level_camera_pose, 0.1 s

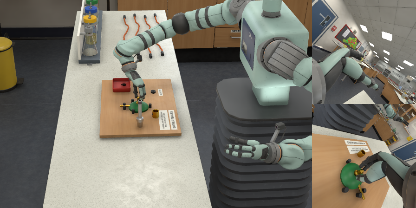R -58 1075 1888, 0 100 -1, 54 0 -84, 21, tips 12 23 105, 20 56 106, 5 56 106. L 228 853 1235, -95 -11 29, 25 30 92, 81, tips 13 10 103, 18 -89 104, 3 -89 105. Base. Camera 1145, 1 51 86, 100 -1 0
R485769722500600499554500416021t500500500i500500500m500500500 L557713559405489529525530592081t500500500i500500500m500500500 B500500500

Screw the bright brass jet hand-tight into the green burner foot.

R485769722500600500585500447021
